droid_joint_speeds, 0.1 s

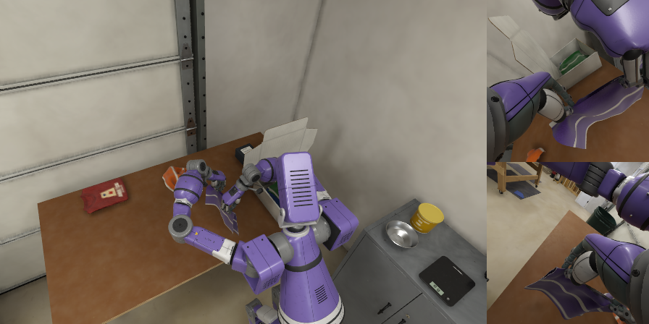R joints 117 18 -74 108 94 -68 1, 386 116 254, 0 -1 -100, 0 100 -1, 0, tips 12 46 121, 21 56 124, 3 57 124, -13 52 122. L joints 119 43 -78 85 117 -78 -48, 530 112 254, 0 0 -100, 1 100 0, 0, tips 16 -45 122, 23 -57 125, 2 -54 124, -13 -50 122. Torso joints 409. Base. Camera -303 557 1390, 58 -41 -70, -51 -86 8

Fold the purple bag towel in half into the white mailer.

[0.00, 0.01, 0.00, 0.01, 0.00, 0.00, 0.00, 1.00, 0.000, 0.000, 0.000, 0.000, 0.000, 0.000, 0.000, 0.000, 0.000, 0.000, 0.000, 0.000, 0.00, 0.00, 0.00, 0.01, 0.00, 0.00, 0.01, 1.00, 0.000, 0.000, 0.000, 0.000, 0.000, 0.000, 0.000, 0.000, 0.000, 0.000, 0.000, 0.000, 0.000, -0.013, -0.055, 0.00]
